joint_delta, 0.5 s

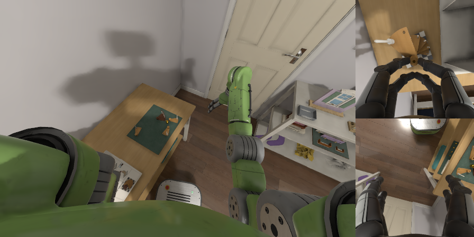R joints -2 6 73 31 124 142 37, 568 -178 277, 0 0 -100, 0 100 0, 126, tips 18 -74 147, 18 74 147, -18 74 147, -18 -74 147. L joints 99 16 31 66 118 159 75, 42 666 206, 13 -6 -99, -50 -87 -2, 11, tips 18 12 146, 18 -16 146, -18 -5 145, -18 5 145. Torso joints 837. Base. Camera 100 13 870, 53 9 -85, 17 -99 0

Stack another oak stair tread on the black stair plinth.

R500500500500500500500500 L500499489509508490509489t500483491i501527487m500525485r500476486 B500500500
